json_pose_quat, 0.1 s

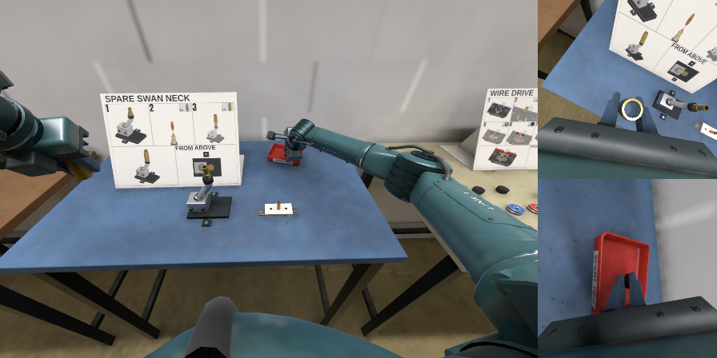R 741 -233 33, 67 -1 -74, 73 -10 67, 9. L 480 265 229, 54 5 -84, 9 -100 0, 26. Base. Head -13 41. Camera 112 -18 453, 74 -17 -65, -22 -98 0
{"right": {"position": [0.741, -0.233, 0.033], "rotation": [0.245, 0.692, 0.625, 0.266], "gripper": 0.009}, "left": {"position": [0.480, 0.265, 0.229], "rotation": [0.013, -0.959, -0.042, -0.280], "gripper": 0.026}, "base": [0.000, 0.000, 0.000], "head": [-0.221, 0.707]}

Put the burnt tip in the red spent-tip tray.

{"right": {"position": [0.741, -0.232, 0.030], "rotation": [0.246, 0.691, 0.625, 0.267], "gripper": 0.021}, "left": {"position": [0.480, 0.265, 0.230], "gripper": 0.000}, "head": [-0.218, 0.704]}
